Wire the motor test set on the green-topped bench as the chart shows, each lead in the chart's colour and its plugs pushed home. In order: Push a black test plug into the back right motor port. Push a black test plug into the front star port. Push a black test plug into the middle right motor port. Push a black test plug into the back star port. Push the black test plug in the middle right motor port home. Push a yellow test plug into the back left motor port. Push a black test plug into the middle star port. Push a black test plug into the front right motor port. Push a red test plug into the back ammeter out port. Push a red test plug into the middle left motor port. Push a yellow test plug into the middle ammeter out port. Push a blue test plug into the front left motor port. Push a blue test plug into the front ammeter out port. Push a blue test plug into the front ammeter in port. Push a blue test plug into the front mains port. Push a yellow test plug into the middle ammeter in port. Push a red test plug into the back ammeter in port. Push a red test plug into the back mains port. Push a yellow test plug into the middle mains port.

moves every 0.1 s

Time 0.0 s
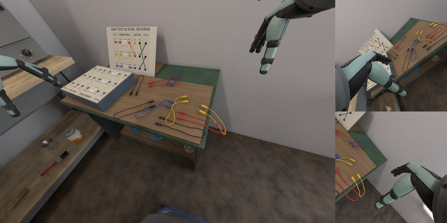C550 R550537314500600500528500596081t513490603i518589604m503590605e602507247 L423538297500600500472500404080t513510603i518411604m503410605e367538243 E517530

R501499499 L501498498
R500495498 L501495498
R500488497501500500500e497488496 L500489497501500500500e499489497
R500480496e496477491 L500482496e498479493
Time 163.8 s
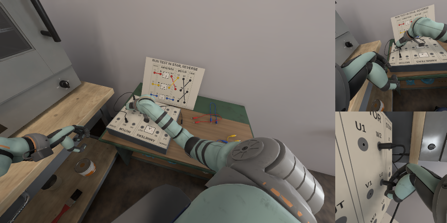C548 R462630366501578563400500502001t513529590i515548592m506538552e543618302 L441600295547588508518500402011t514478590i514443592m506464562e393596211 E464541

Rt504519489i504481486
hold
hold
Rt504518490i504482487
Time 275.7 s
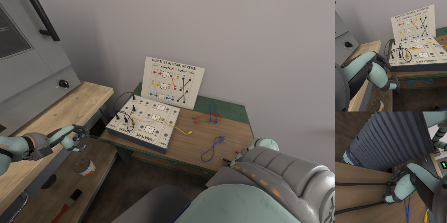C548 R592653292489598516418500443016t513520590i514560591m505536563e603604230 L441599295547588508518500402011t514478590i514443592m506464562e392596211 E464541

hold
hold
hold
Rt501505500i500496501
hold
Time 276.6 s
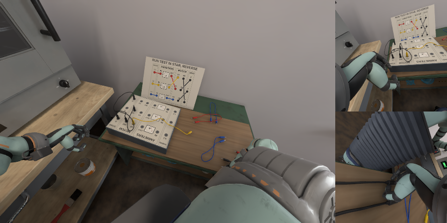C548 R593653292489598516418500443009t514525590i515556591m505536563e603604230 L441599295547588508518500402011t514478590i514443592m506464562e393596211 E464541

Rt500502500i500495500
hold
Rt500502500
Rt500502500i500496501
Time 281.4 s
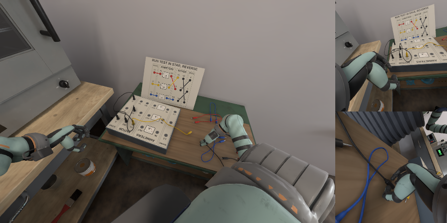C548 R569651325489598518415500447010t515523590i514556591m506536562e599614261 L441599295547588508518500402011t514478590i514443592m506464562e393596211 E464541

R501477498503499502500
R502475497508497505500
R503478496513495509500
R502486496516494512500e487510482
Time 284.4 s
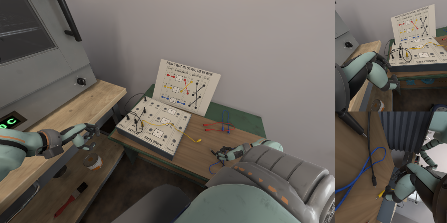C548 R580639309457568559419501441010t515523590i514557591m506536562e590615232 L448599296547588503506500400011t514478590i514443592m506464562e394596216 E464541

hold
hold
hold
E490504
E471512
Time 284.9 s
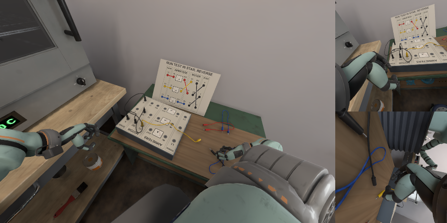C549 R580639310457568559420501440010t515523590i514557591m506536562e590615233 L448599296547588503507500400011t514478590i514443592m506464562e394596215 E464541

E456519
E458519
hold
hold
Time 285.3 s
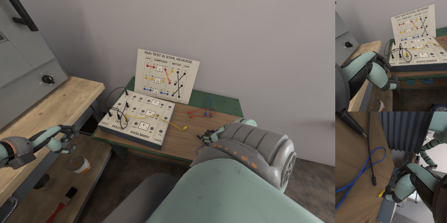C552 R565638322448568551431501428010t515523590i514557591m506536562e588614249 L437598287546588511523500403011t514478590i514443592m506464562e398595198 E454546

hold
hold
hold
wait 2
R498508500500502500500e496502499
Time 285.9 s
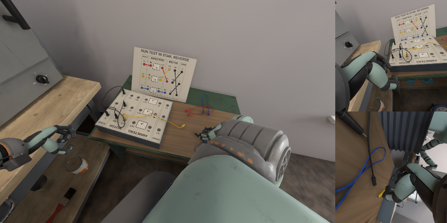C552 R564638323447568550432501427010t515523590i514557591m506536562e588613250 L436598286546588511524500403011t514478590i514443592m506464562e398594197 E454546

R496518501500503500500e491505498
R496522501500504501500e491505498
R497522501500504500500e492505499
R498517500
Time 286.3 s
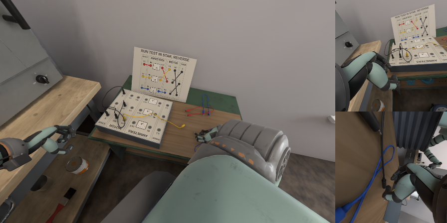C552 R562647324449568553428500431010t515523590i514557591m506536562e585615249 L437598286546588511524500403011t514478590i514443592m506464562e398594197 E454546

R499512499
R500506499
Rt500499501
hold
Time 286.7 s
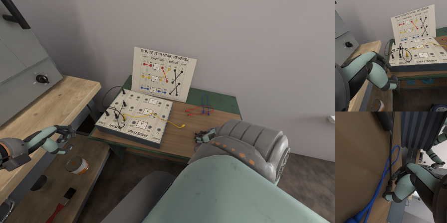C552 R562650325450568553428500431010t514523590i514556591m506536562e583616250 L437598286546588511524500403011t514478590i514443592m506464562e399594197 E454546

hold
Rt500504501i500496501
hold
Ri501495500
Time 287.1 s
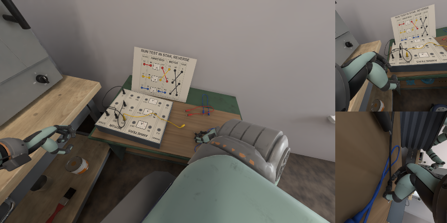C552 R562650324450568553428500431008t514525591i514555592m506536562e583616249 L437598286546588511524500403011t514478590i514443592m506464562e399594197 E454546

Rt501503500i501495500
Ri501494500
Rt501500500
Rt501497500
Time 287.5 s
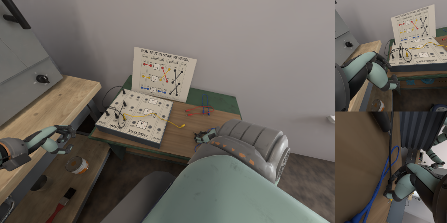C552 R562650324450568553428500431005t514527591i514554592m506536562e583616250 L437598286546588512524500403011t514478590i514443592m506464562e399594197 E454546

Rt500496500i501494499
Ri501494499
Ri501494499
R502502502500500500500
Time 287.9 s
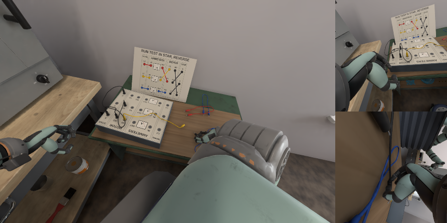C552 R562650324450568553428500431008t514524591i515553593m506536562e583616250 L437598286546588512524500403011t514478590i514443592m506464562e399594198 E454546

Ri501494499
hold
hold
Ri501495499
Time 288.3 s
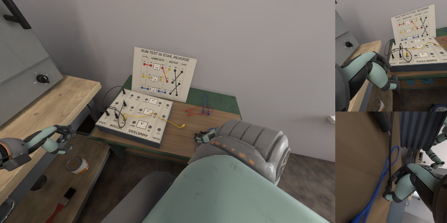C552 R562650324450568553428500431008t514524591i515553593m506536562e583616250 L437598286546588512524500403011t514478590i514443592m506464562e399594198 E454546

Rt501504499i501495498m500500499
Rt501508497i502491496m500500497
Rt501510496i502488494
Rm500500497
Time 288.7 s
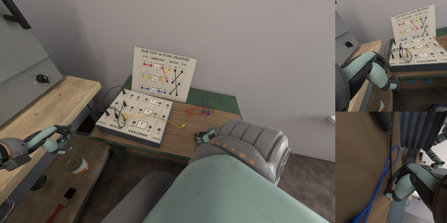C552 R562650325450568553427500431002t515529589i515550591m506536560e583616250 L437598286546588512524500403011t514478590i514443592m506464562e399594197 E454546

Rm500500497
hold
Rt501506498m500500497
Ri502490496
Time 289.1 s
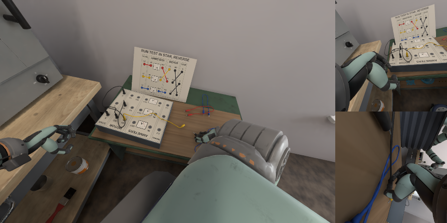C552 R562650325450568553427500431001t515529589i515550591m506536557e583616250 L437598286546588512524500403011t514478590i514443592m506464562e399594197 E454546

R502497501t501507497m500500497
R501486501499500499500
R497472502498502498500i502490495m500501498
R487460504494505495500t500505498i501492497
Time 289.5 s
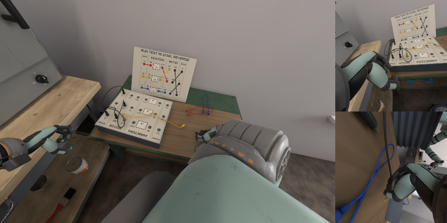C552 R561645325452570552426500432001t515529589i516549592m506537554e586614248 L437598286546588511524500403011t514478590i514443592m506464562e398594197 E454546

R478452506490508491500t500507497i500491496m500501499e521488510
R474448507487511490500i500491495e527485521
R471448508485512491500t501509495i502490494e534480535
R468450509484512491500e536475551
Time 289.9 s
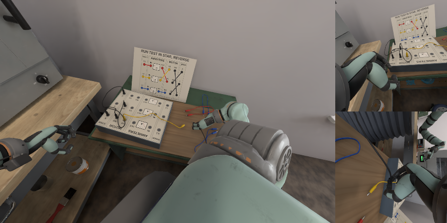C552 R551624328472586543417500444002t515528590i515549592m506538553e599607259 L436598286546588511524500403011t514478590i514443592m506464562e399595197 E454546

R463457511484512491500e529472565
R454474513484511492500t501509496e513478573
R447489515483511494500e494484577
R443495517483512494500e482487576
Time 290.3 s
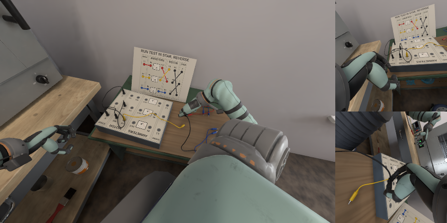C552 R534613332489596526409501458002t515529590i516549592m506538553e605597290 L436598286546588511524500403011t514478590i514443592m506464562e398595197 E454546

R443496517483512494500e472487571
R444497517483512496500e465488563
R444497517483512497500e459491555
R444498517483512497500e453495547
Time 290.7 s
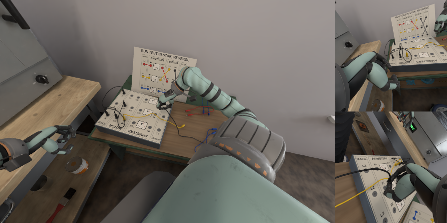C552 R507612340501600496403501477002t515529590i516548592m506538553e590591319 L437598286546588511524500403011t514478590i514443592m506464562e398594197 E454546

R444498517483512498500e450498538
R445498517483512499500e448502529
R445498517483512500500e446504523
R444498517483512500500e445505517
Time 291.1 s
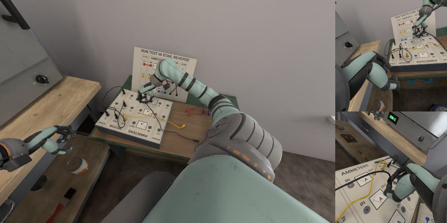C552 R482612347502595468400501494002t515528590i516548592m506538553e568590334 L437598286546588511524500403011t514478590i514443592m506464562e399594196 E454546

R444499517482512501500e444505512
R445499516482512502500e444504507
R446500515483512502500
R449504514484512503500
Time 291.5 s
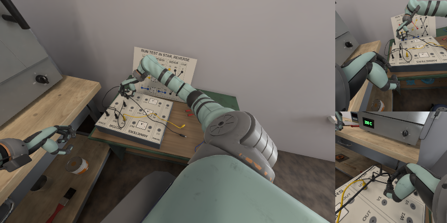C552 R458612354494582443401501512002t515528590i516548592m506538553e543591337 L437598286546588511524500403011t514478590i514443592m506464562e399594196 E454546

R456510512486511504500
R469518509489509503500
R480523505492507502500
R487520502495505502500
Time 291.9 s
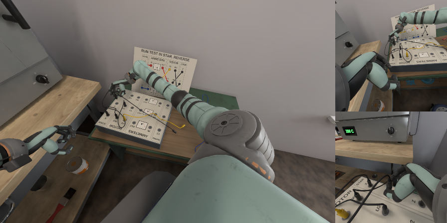C552 R443620358483569430403501524002t515528590i516548592m506538553e527591335 L437598286546588511524500403011t514478590i514443592m506464562e399594196 E454546

R492514501498504502500
R497507500499502501500
hold
Rt501507496i501493495
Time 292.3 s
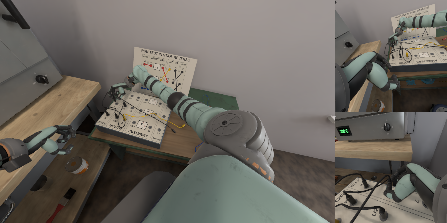C552 R441624359480566428404500527002t515528590i516548592m506538553e524592334 L437598286546588511524500403011t514478590i514443592m506464562e399594196 E454546

Rt501504498i500496497
Ri500496498
R501498499501500500500
R501499500502500499500
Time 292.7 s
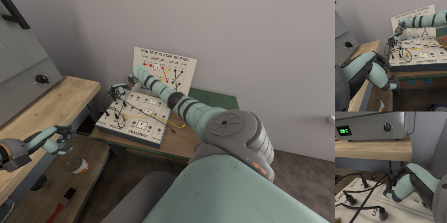C552 R441624359480567428404500527002t515528590i515549592m506538553e524592334 L437598286546588511524500403011t514478590i514443592m506464562e399594196 E454546

R501501500502500499500
R501502500
R501504499501500500500
R501504499
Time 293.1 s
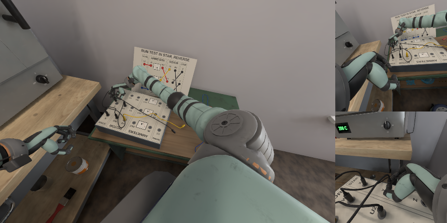C552 R441626360480569430404500527002t515528590i515549592m506538553e524592334 L437598286546588511524500403011t514478590i514443592m506464562e399594196 E454546

R501503499
R500502499
R500502498
R501500498
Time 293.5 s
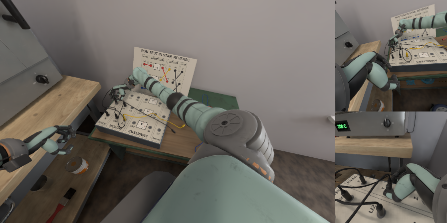C552 R441628360480569430404500527002t516528590i515549592m506538553e523593333 L437598286546588511524500403011t514478590i514443592m506464562e399594196 E454546

hold
R501499499
hold
Rt500505498
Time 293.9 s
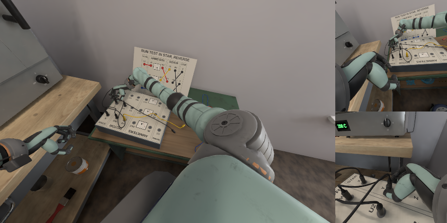C552 R441628360480569430404500527002t516528590i515549592m506538553e523593333 L437598286546588511524500403011t514478590i514443592m506464562e399594196 E454546

Ri501495497
Rt500507497i501494497
Ri501493496
Rt501509496i502492496
R501500499t501514492i503487492
R501502499t502518490i504484489
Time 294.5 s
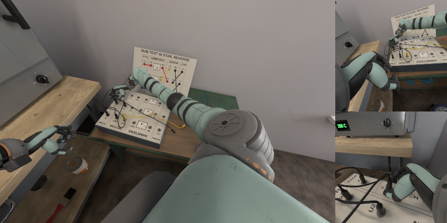C552 R441628360480569430404500527002t516528590i516549592m506538553e523593333 L437598286546588511524500403011t514478590i514443592m506464562e399594196 E454546

R501503499
R502504498t502519489i504482488
R502504498
R502504499
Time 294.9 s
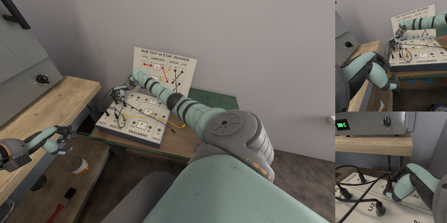C552 R441629360480569430404499527002t516529590i515549592m506538553e523593333 L437598286546588511524500403011t514478590i514443592m506464562e399594197 E454546

hold
hold
hold
R501502499t500510495i502490495
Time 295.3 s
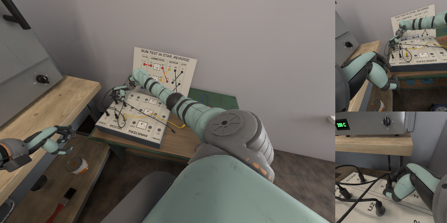C552 R441629360480569430404499527002t517529590i516549592m506538553e522593333 L437598286546588511524500403011t514478590i514443592m506464562e399594197 E454546

R501501499t499500500i500499500
R501499498t500499500i500501500
R500497498t500498500i499502500
R500495498t500497500i499503500
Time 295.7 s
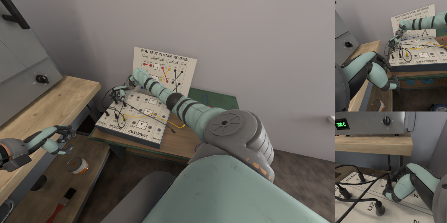C552 R441629360480569430404500527004t517527590i516550592m506538553e522593333 L437598286546588511524500403011t514478590i514443592m506464562e399594196 E454546

R500492498t500497500i499503500
R501490497
R501489497
R501491498t499500500i500501500m500499504
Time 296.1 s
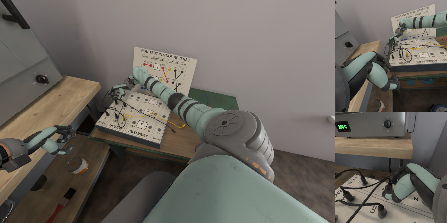C552 R441626359480569430404500527008t517524590i515553592m506538553e524593333 L437598286546588511524500403011t514478590i514443592m506464562e399594196 E454546

R500494498m500500505
Rt498501500m500500505
Rm500500505
Rm500499504
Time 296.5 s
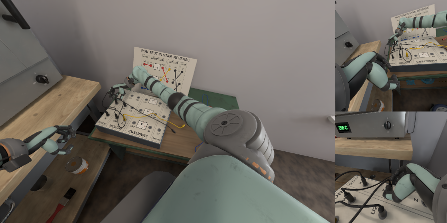C552 R441625359480569430404500527007t515525590i515553592m506537560e524593334 L437598286546588511524500403011t514478590i514443592m506464562e399594196 E454546

Rm500499503
Rm500500502
R501498499
Rt500504500i500495499
R501498498i500495500
R501499498i500495500
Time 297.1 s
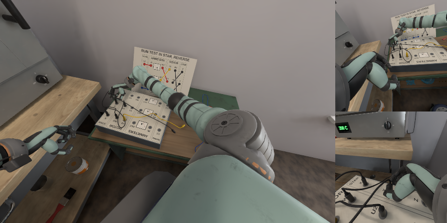C552 R441625359480569430404500527002t515528590i515549592m506537562e524593334 L437598286546588511524500403011t514478590i514443592m506464562e399594196 E454546

Rt500503500
hold
R501499498t500500499i501497498
R501500498t501505497i502492496m500500498
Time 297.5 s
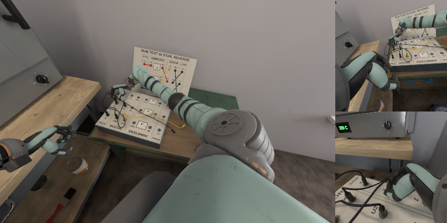C552 R441626359480569430404500527000t515530590i516547591m506537562e525593333 L437598286546588511524500403011t514478590i514443592m506464562e399594196 E454546

R501502499t500504497i501493496m500500497
R500503499i500494498
R500504498t500505498m500500497
R501505498t500506498i501494498
